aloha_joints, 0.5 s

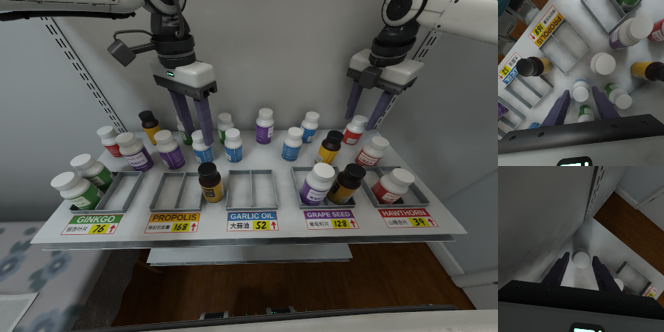R joints 113 45 -104 79 92 -96 93, 557 -353 80, 11 -21 -97, -88 -47 0, 57. L joints 122 21 -113 81 -58 85 16, 497 103 88, 0 0 -100, 60 80 -1, 55. Torso joints 344. Base. Head -3 48. Camera 149 -4 351, 67 -4 -74, -6 -100 0
[2.138, 0.360, -1.977, 1.418, -1.015, 1.488, 0.278, 0.43, 1.981, 0.777, -1.824, 1.377, 1.604, -1.684, 1.628, 0.44, 0.344, 0.000, 0.000, 0.000, -0.056, 0.838]

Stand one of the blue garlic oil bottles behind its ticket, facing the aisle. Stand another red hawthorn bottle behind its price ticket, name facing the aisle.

[2.140, 0.365, -1.978, 1.427, -1.019, 1.483, 0.281, 0.12, 1.981, 0.778, -1.823, 1.379, 1.604, -1.685, 1.636, 0.13, 0.344, 0.000, 0.000, 0.000, -0.058, 0.837]
